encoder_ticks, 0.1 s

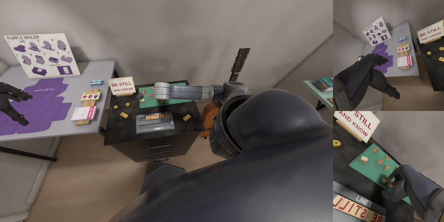R joints 54 64 -99 108 26 -85 78, 485 -220 894, -2 -5 -100, 93 -36 0, 17, tips 15 24 125, 16 70 126, 6 43 73, -10 39 65, -21 39 59. L joints 55 83 -55 102 65 -97 35, 511 264 1141, 0 0 -100, -100 0 0, 96, tips 15 12 123, 21 -106 124, 4 -106 125, -13 -107 122, -28 -104 102. Torso joints 600. Base. Head -31 57. Camera 94 -36 1447, 47 -28 -84, -51 -86 0
2665,2775,924,3280,2341,1082,2931,17,15,24,125,16,70,126,6,43,73,-10,39,65,-21,39,59,2679,2998,1425,3207,2792,947,2446,96,15,12,123,21,-106,124,4,-106,125,-13,-107,122,-28,-104,102,600,0,0,2048,1700,2697

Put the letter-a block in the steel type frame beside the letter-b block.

2744,2787,918,3247,2364,1185,2867,17,15,25,125,15,69,126,6,44,74,-10,40,66,-21,39,59,2679,2999,1425,3206,2792,947,2445,96,15,12,123,21,-106,124,4,-106,125,-13,-107,122,-28,-104,102,599,0,0,2048,1700,2697
